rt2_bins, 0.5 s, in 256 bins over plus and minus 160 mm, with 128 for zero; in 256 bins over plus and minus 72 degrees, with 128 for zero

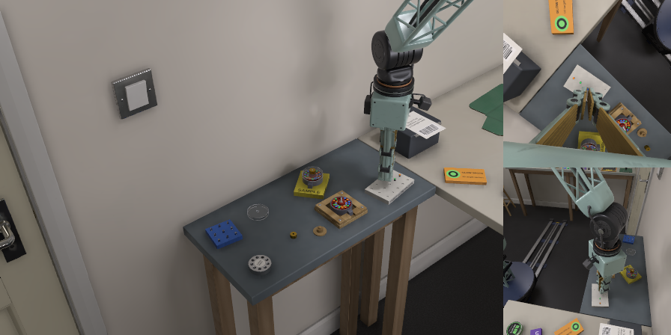R 886 -289 53, 0 0 -100, -58 81 0, 4. Camera 70 636 990, 67 -43 -60, -58 -81 -7

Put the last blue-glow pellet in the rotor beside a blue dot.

0 137 190 149 128 128 128 255
